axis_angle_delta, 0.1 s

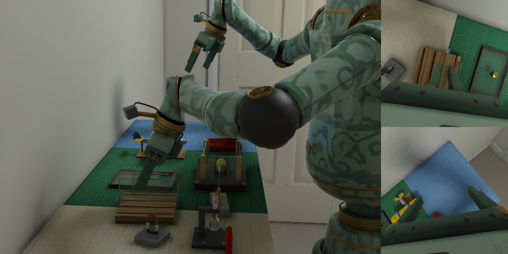R 452 -427 235, 41 -20 -89, -44 -90 -1, 110. L 534 190 64, 41 4 -91, 5 -100 -2, 18. Base. Camera 363 1137 429, 7 -97 -25, -100 -7 1

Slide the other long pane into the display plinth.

right position: 0.0 0.0 0.0
left position: -0.1 0.0 -0.8; rotation: -0.55 0.02 -0.84 0.1
base: 0.0 0.0 0.0
